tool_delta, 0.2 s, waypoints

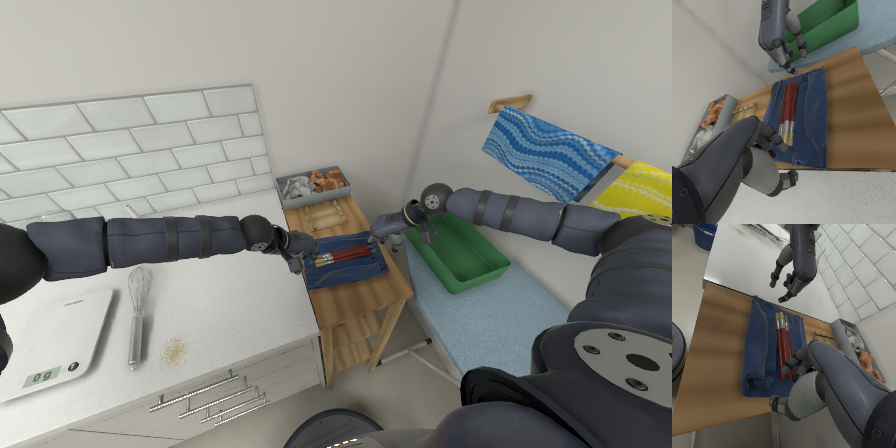R 135 545 426, 4 100 0, -97 4 22, 22, tips 15 21 125, 15 72 125, 7 44 74, -10 40 66, -21 39 59. L -86 546 373, -3 100 -3, -69 -5 -72, 20, tips 15 -23 125, 15 -71 126, 6 -43 74, -10 -40 66, -22 -39 60. Base. Head -20 46. Camera 1511, 0 72 70, 100 0 0

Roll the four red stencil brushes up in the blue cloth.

R502504503503499471500t500500500i500500500m500500500r500500500l500500499 L501494504498499526500t500500500i500500500m500500500r500500500l500500500 B500500501
